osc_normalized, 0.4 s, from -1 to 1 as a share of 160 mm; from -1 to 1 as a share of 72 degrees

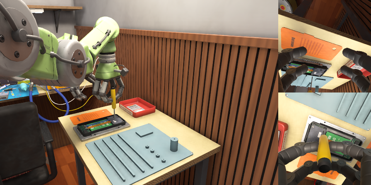R 493 137 931, 0 0 -100, -97 -26 0, 11, tips 19 -14 130, 18 13 131, -18 6 130, -18 -6 130. L 506 323 895, 9 -42 -90, 98 22 0, 60, tips 18 38 138, 18 -38 139, -18 -39 139, -18 38 139. Base. Camera 116 -478 1218, 61 72 -34, 76 -65 0

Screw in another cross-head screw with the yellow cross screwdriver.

[0.012, -0.096, -0.001, 0.000, 0.002, 0.670, 1.00, 0.000, 0.000, 0.000, 0.000, 0.000, 0.000, 0.000, 0.000, 0.000, 0.000, 0.000, 0.000, 0.000, 0.000, 0.000, 0.000, 0.000, 0.000, 0.04, 0.000, 0.000, 0.000, 0.000, 0.000, 0.000, 0.000, 0.000, 0.000, 0.000, 0.000, 0.000, 0.000, 0.000, 0.000]
